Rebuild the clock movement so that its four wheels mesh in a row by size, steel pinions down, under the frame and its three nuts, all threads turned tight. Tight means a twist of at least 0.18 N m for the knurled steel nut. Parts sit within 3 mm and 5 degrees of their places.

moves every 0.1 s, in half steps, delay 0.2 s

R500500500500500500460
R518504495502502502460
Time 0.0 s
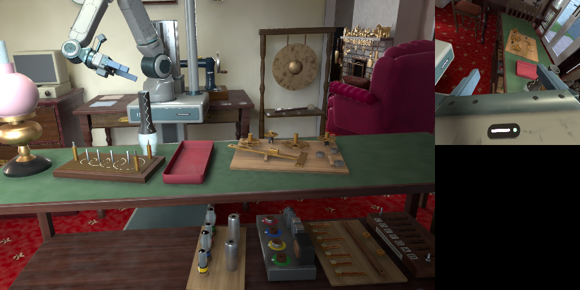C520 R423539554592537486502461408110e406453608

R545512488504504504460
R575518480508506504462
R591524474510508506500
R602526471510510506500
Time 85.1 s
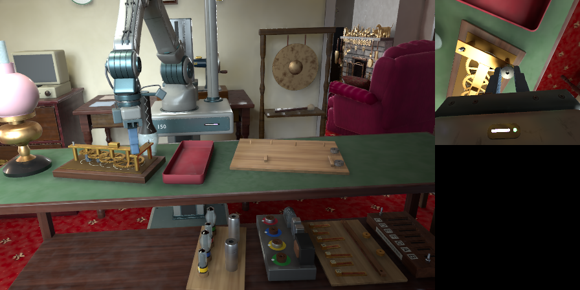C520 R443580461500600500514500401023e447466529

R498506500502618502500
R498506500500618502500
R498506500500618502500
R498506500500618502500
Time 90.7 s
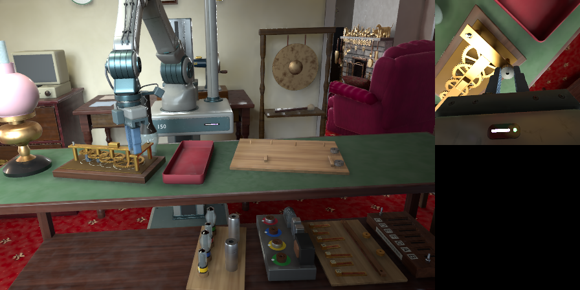C520 R443580461501600500545500411023e445466529

R498502500502612502500
R498502500502612502500
R498502500502612502500
R498502502502612502500
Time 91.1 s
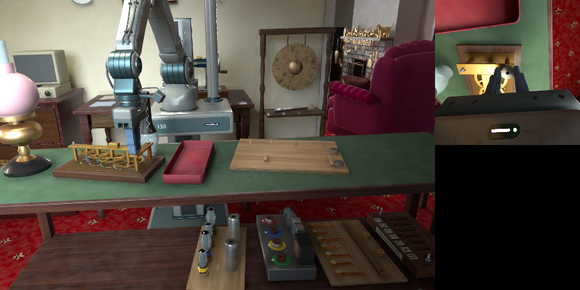C520 R443580461500600500469500405023e452466529

R498502502500612502500e529502495
R498502502500612502500
R498502502500612502500
R498502502500604502500
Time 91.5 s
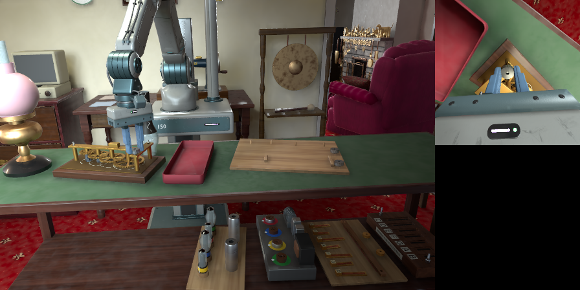C520 R443580461501600500411500455023e458466528

R498502502502568502500
hold
hold
hold
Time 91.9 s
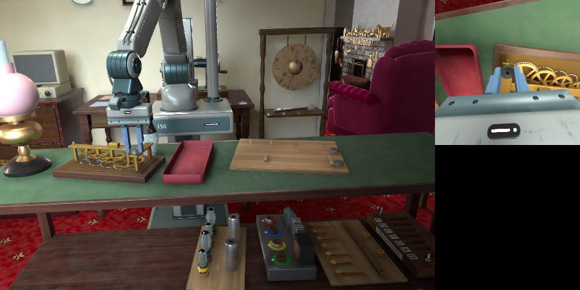C520 R443580461501600500400501503023e463467527

R498502502500498502511
R498502502500488502500
R500502502500452500500
R502500500502416500500
R500500500502396500500
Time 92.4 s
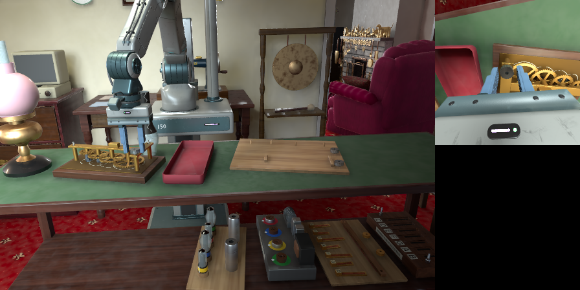C520 R443580461500600500400500498034e462467527

R500498498500390500500
R500498500500390498500e458496507
R500500500500390498500
R498500500500390498500
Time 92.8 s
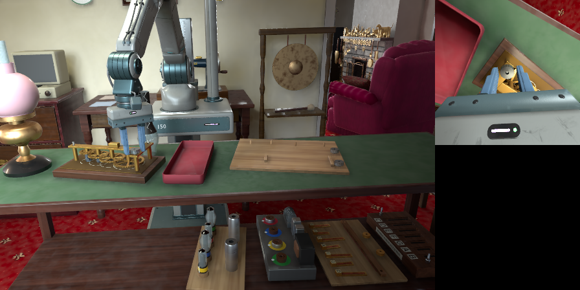C520 R443580461500600500427500432034e456466528

R500500500500390498500
R500500500500392500500
R500500500500392500500
R502500500500392498500
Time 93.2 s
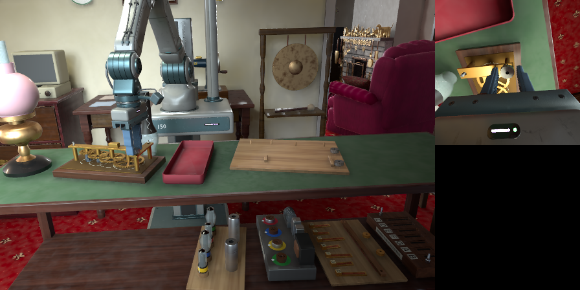C520 R443580461500600500495500400034e449466529

R500500500500390498500e459506505
R500500500500390498500
R500500500500390500500
R500500500500392500500
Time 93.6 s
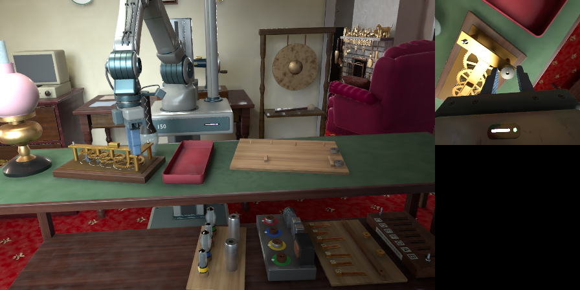C520 R443580461500600500566500425034e441467530

R500500500500392500500
R500500500500390498500
R500500500500390498500e459512503
R500500500500390500500
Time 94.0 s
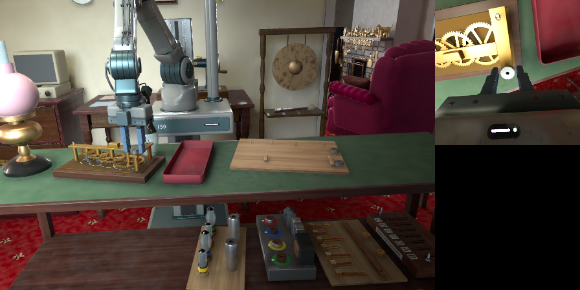C520 R443580461500600500600500491034e435469530

R500500500500392500500
R502500500500392500500
R500500500500392500500e457518503
R500500500500390498500
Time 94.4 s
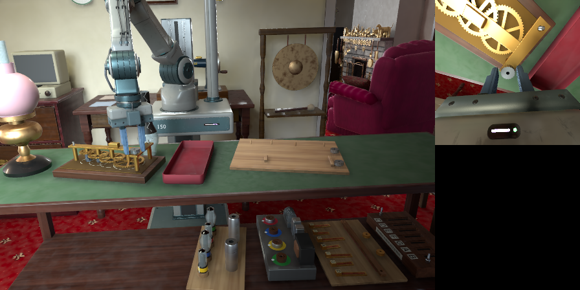C520 R443580461500600500578500563034e427471531

R498500500500396498500
R500500500500426500500
R500500500500460500466
R502500500500482500500
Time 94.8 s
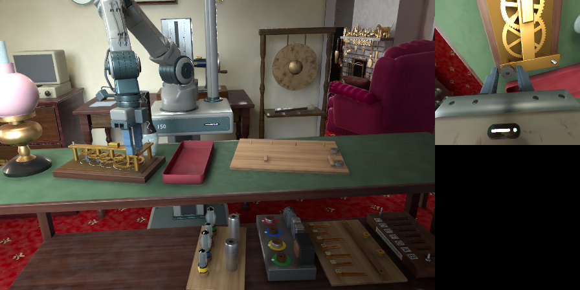C520 R443580461500600500516500599034e420475531

R498500500500500500500
R498500500500542500500
R500500500500584500500
R500500500500608500500
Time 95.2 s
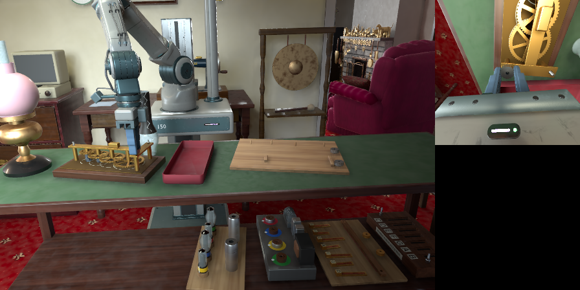C520 R443580461500600500507500600023e420474531

R500502500500614502500
R500502500500612502500e537486496
R500502500500612502500
R500502500500612502500
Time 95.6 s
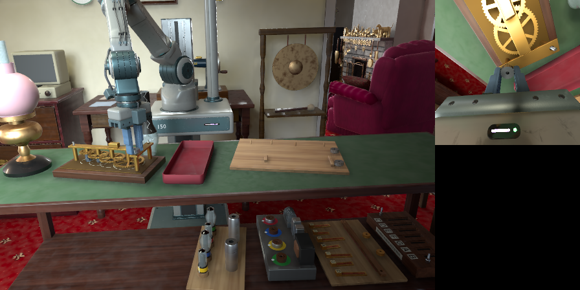C520 R443580461500600500573500569023e428471531

R500502500502612502500
R500502502502612502500
R500502502500612502500
R500502502500612502500e533492496
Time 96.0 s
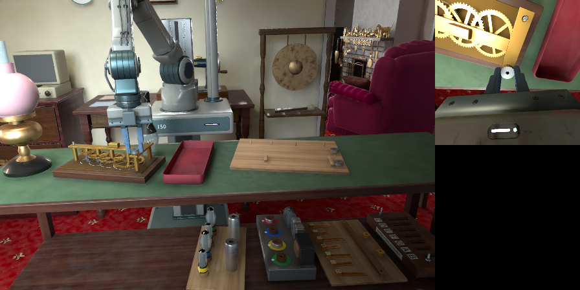C520 R443580461500600500600500498023e436468530

R500502502502612502500
R500502502502612500500
R500502502502612500500
R500502500502610500500
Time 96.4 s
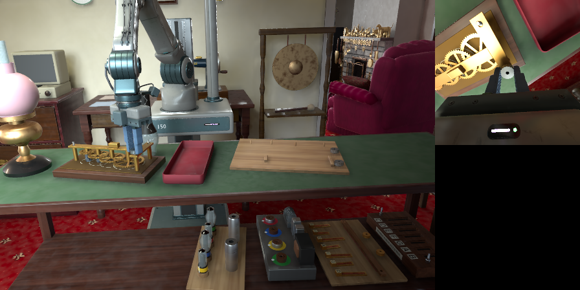C520 R443580461500600500569500427023e443467530

R500502500502610502500
R500502500502612502500
R500502500502612502500e529500495
R500502500500612500500
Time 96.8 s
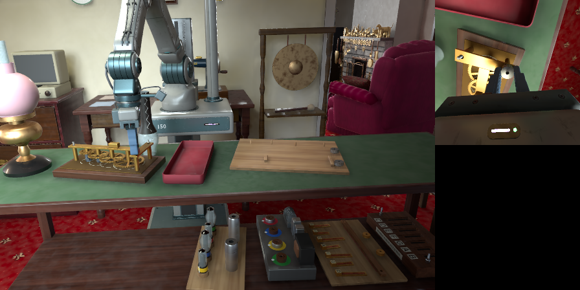C520 R443580461500600500498500400023e451466528

R500502500500612500500
R500502500500612502500
R500502500500612502500
R500502500500612502500
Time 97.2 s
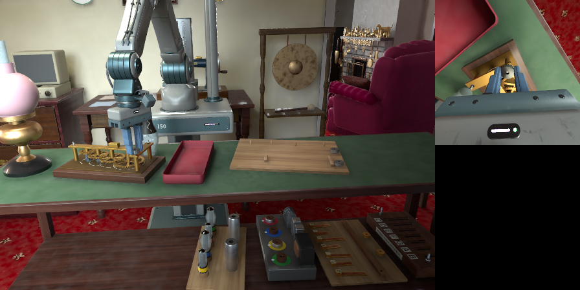C520 R443580461500600500427500431023e457466528

R498502500500604502500
R498502500500568502500
hold
hold
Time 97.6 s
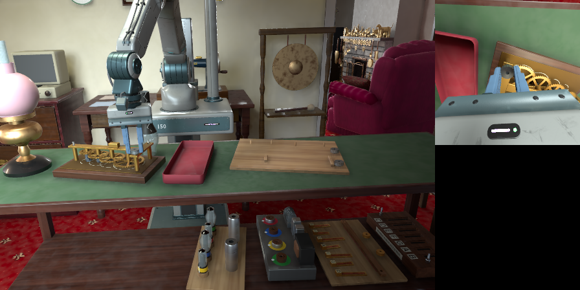C520 R443580461501600500400501498023e463467527

hold
R498502500502498502511
R498502500502488502500
R500502500500454500500
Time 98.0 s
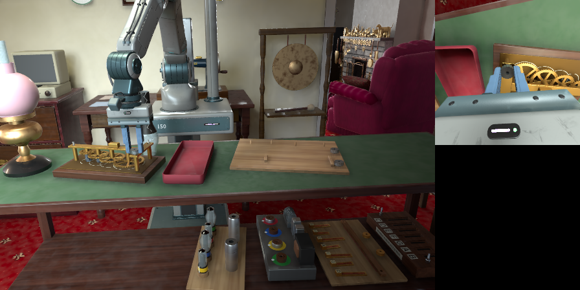C520 R443580461500600500400500503028e464467527

R502500500500416500500e466494506
R500498500500396500500
R498498500500390498500
R500500500500390498500
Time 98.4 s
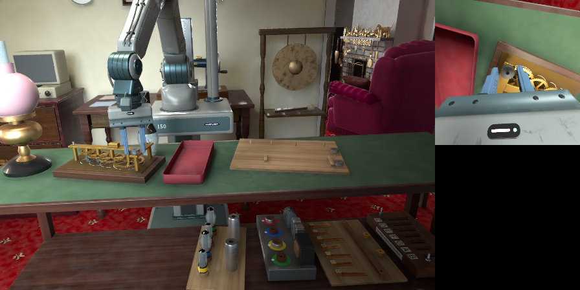C520 R443581461500600500410500456034e458467527

R500500500500390498500
R500500500500392500500
R500498500500392500500
R500500500500390498500
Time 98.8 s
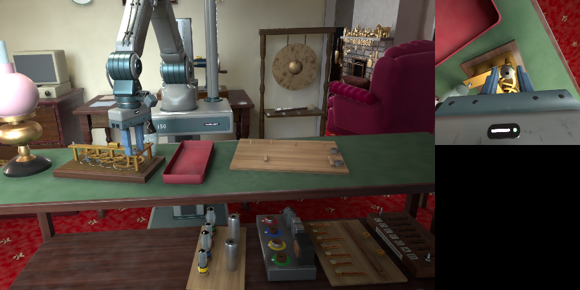C520 R443581461500600500466500406034e452466528

R500500500500390498500
R500500500500390498500
R502500500500392500500e460504505
R500500500500392500500
